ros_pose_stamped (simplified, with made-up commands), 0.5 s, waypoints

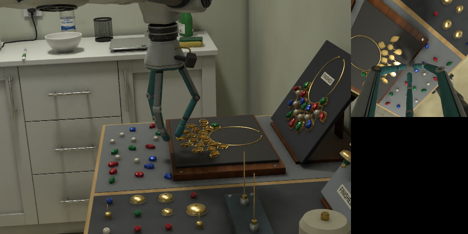R 528 -60 64, 1 0 -100, -98 -18 -1, 21, tips 0 -17 199, 14 8 199, -15 9 200. Base. Camera 569 -1212 489, -2 95 -32, 100 1 -4
pose: {position: {x: 0.5276, y: -0.0603, z: 0.0636}, orientation: {x: -0.769, y: 0.639, z: -0.005, w: 0.005}}
gripper: {position: 0.0211}
thumb: {thumb_x: 0.0000, thumb_y: -0.0170, thumb_z: 0.1994}
index: {index_x: 0.0145, index_y: 0.0085, index_z: 0.1995}
middle: {middle_x: -0.0146, middle_y: 0.0087, middle_z: 0.1995}
base: {forward: 0.0000, left: 0.0000, turn_left: 0.000}

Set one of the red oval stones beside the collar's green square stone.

pose: {position: {x: 0.4663, y: -0.1352, z: 0.0349}, orientation: {x: -0.787, y: 0.617, z: -0.004, w: 0.001}}
thumb: {thumb_x: 0.0000, thumb_y: -0.0166, thumb_z: 0.1994}
index: {index_x: 0.0146, index_y: 0.0084, index_z: 0.1995}
middle: {middle_x: -0.0139, middle_y: 0.0082, middle_z: 0.1995}
